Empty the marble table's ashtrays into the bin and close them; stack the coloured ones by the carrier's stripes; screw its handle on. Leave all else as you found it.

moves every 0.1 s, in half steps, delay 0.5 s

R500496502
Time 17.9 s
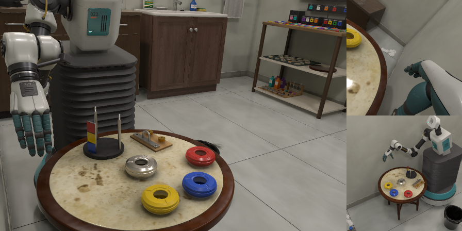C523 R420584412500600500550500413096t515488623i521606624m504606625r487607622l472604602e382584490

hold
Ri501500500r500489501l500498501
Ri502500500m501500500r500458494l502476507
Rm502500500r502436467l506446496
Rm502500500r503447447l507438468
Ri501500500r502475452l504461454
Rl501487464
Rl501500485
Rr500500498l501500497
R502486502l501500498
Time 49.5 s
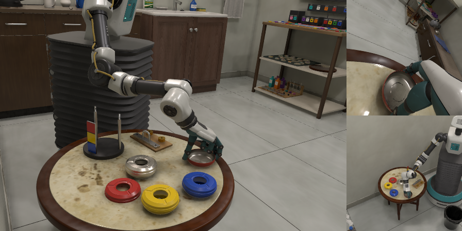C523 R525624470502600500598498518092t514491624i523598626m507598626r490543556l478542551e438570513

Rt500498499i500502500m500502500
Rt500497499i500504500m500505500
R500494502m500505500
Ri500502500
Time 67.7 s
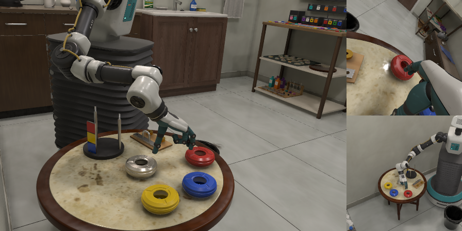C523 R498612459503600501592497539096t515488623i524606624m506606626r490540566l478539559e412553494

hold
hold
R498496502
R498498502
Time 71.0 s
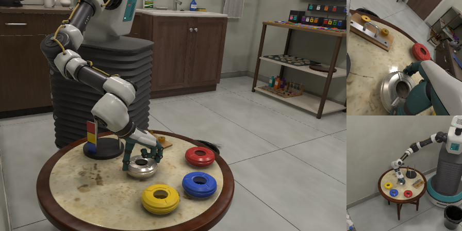C523 R477621451502600501584498554092t515493625i524600625m506601626r490540563l479539557e408548491

R396494460
R396498460
R410508466r500501498l500501499
R428518474
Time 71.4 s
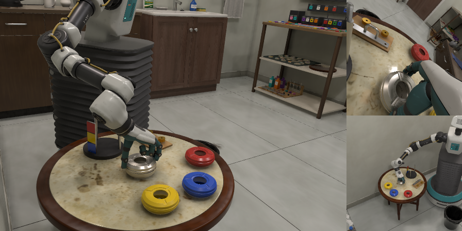C523 R475618450502600501584498554091t515494624i524599625m506600626r490540561l479540554e405544490

R454528486
R478530494r499501499l500501499
R494526502
R498520504
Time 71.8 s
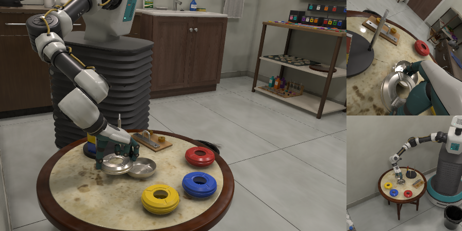C523 R456617442502600501584498554091t515494624i524599625m506600626r490541558l479540552e399533486

R498510504
hold
hold
Rt501518502i499490501m500492500r500501500
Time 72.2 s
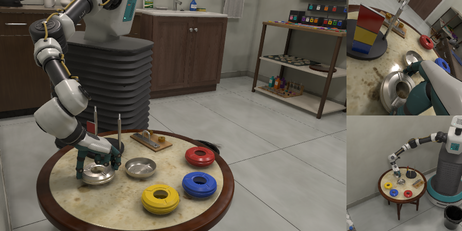C523 R446623438502600502584497554091t515494624i524599625m506600626r490542556l478541551e402538487

Rt500506501i500497500m500497500
Rt500499500i500501500m500501500r500499500
Rt500497500i500501501m500504500r500499500
Rt500496499i500502501m500505500
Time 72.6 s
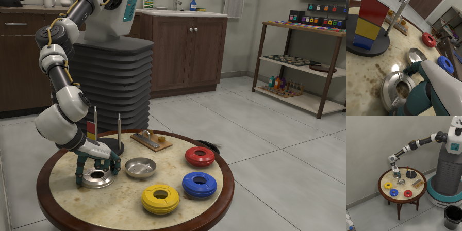C523 R446626438502600501584498554091t515494624i524599625m506600626r490542556l478542551e405541488

Rt500496499i500505499m500505500r500499504l500499504
Rt500498500m500503500l500499503
Rr500499507l501498506
Rl500500503
Rr500500504l500500503
Rr500500502l500500502
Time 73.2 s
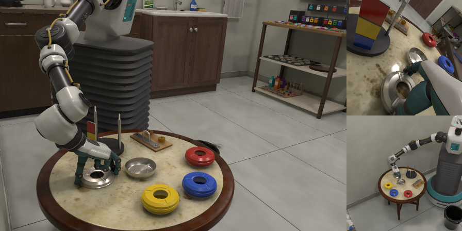C523 R446626438502600501584498554096t515489623i524602625m506604625r490542556l478542551e405541488

R500492504r500500502
R500488504r500500502
R500472504l501500501
R506460508
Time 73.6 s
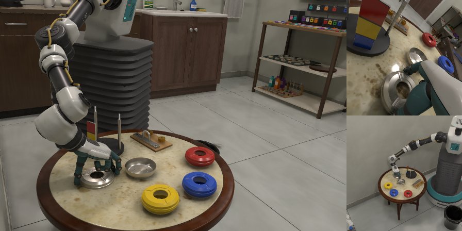C523 R446626438502600501584498554096t515488623i524604625m506606625r490540563l478540556e405541488

R534460520
R566470534l500499501
R586478540
R590480542
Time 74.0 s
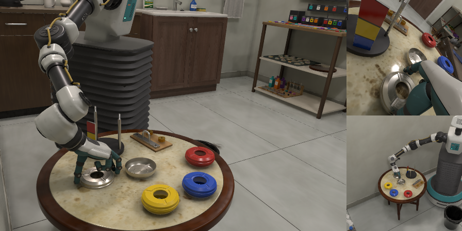C523 R446626438502600501584498554096t515488623i524604625m506606625r490540565l478540558e404541488

R588482540
R580484536
R564486530
R542490520
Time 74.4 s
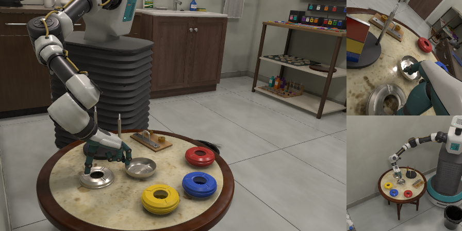C523 R455619442501600501584498554096t515488623i524604625m506606625r490540566l479539559e400535487

R520492512
hold
hold
hold
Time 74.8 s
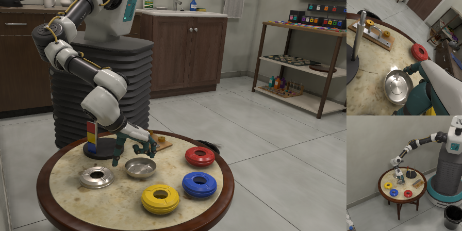C523 R473616449502600501584498554096t515488623i524604625m506606625r490540566l478539560e403540488

hold
hold
hold
hold
hold
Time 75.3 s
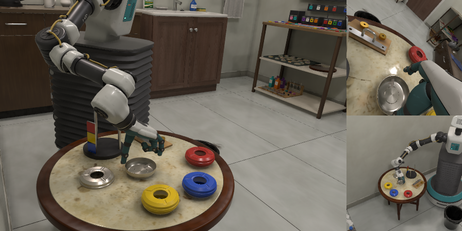C523 R477616451502600501584498554096t515488623i524604625m506606625r490540566l478539560e405543489

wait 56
Ri499501499m500497500
Ri497501499m499477498
Ri494502499m498449480
Ri493503498m499446461
Rm501462457
hold
Ri499501500
Rm500498493
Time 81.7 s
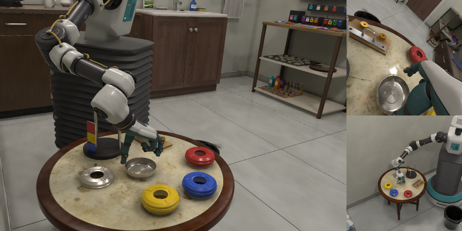C523 R477616451502600501584498554095t515488623i522602625m506593625r490540566l478539560e405543489

Rm500500494
Rt500504501i500497501
R500498504498514502500t500518502i500488502
R502500508498534502500
